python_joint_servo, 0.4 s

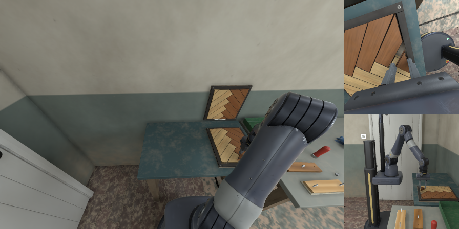R joints 44 41 93 0 47 44, 373 -305 74, 0 1 -100, -100 -2 0, 34. Torso joints 500. Base. Camera 25 148 733, 75 -3 -66, -4 -100 0
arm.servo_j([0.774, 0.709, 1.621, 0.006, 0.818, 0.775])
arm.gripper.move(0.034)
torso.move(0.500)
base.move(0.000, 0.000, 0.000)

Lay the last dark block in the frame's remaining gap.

arm.servo_j([0.802, 0.751, 1.589, -0.002, 0.803, 0.770])
arm.gripper.move(0.021)
